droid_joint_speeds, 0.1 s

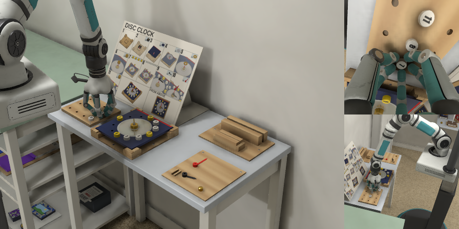R joints -33 53 109 0 17 54, 451 255 27, 0 0 -100, 94 -35 0, 26, tips 0 -21 147, 20 -7 147, 12 17 146, -12 17 147, -20 -6 146. Torso joints 787. Base. Camera -260 -1207 923, 50 71 -49, 81 -58 -1

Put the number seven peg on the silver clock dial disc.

[-0.01, 0.04, -0.03, 0.00, -0.01, 0.01, 0.86, 0.000, 0.043, -0.002, -0.030, 0.010, -0.001, -0.024, -0.025, -0.002, 0.014, -0.024, 0.006, 0.033, 0.011, -0.002, 0.000, 0.000, 0.000, 0.00]
